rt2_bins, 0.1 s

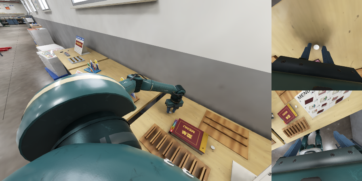R 375 -182 457, 0 0 -100, 0 -100 0, 110. L 534 304 22, 0 0 -100, 91 -41 0, 36. Base. Head 59 40. Camera 73 73 602, 40 65 -64, 86 -52 0

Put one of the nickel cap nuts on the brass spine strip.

0 128 128 128 128 128 128 0 128 128 128 128 128 128 171 128 128 128 128 128
